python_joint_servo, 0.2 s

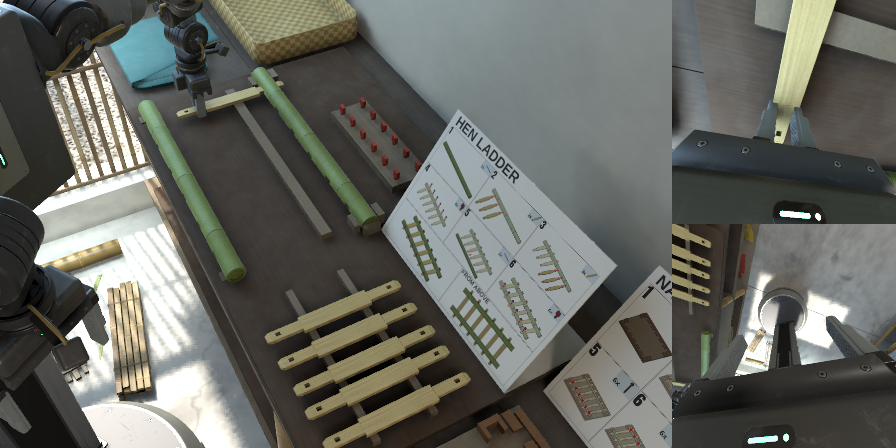R joints 120 17 -95 130 -74 24 -154, 373 -100 423, 0 0 -100, 0 -100 0, 110. L joints -10 80 -124 67 44 6 -20, -108 725 32, 0 0 -100, 82 -57 0, 19. Torso joints 919. Base. Camera 818 -300 1092, -32 59 -74, 88 48 0
right.servo_j([2.097, 0.290, -1.654, 2.274, -1.285, 0.426, -2.687])
right.gripper.move(0.110)
left.servo_j([-0.182, 1.397, -2.170, 1.175, 0.774, 0.111, -0.356])
left.gripper.move(0.019)
torso.move(0.919)
base.move(0.000, 0.000, 0.000)

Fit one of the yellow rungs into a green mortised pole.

right.servo_j([2.097, 0.290, -1.653, 2.275, -1.285, 0.426, -2.686])
left.servo_j([-0.172, 1.401, -2.161, 1.142, 0.759, 0.140, -0.337])
left.gripper.move(0.000)
